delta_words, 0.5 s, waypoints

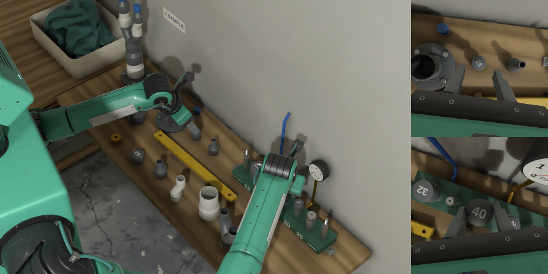R 194 1354 1085, 16 89 42, 93 1 -37, 46. L -61 1362 1339, 38 89 25, 56 -1 -83, 49. Base. Camera 2190, -1 73 69, 100 1 0

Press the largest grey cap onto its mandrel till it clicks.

R down 8 near 1 tipaway 0 close 10 L right 0 B500500500
